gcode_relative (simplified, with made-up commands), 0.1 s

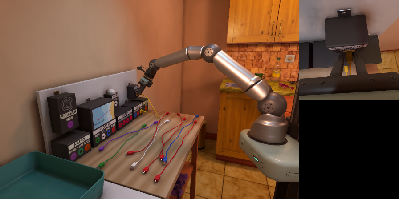R 679 -432 156, 48 -20 -86, -39 -92 0, 26. Base. Camera 569 856 454, 3 -96 -26, -100 -3 -1

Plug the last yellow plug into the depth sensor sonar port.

G91 G1 X0.0 Y0.0 Z0.0 A0.0 B0.0 C0.0 S29.0
M100 (base) -0.3 0.1 0.0
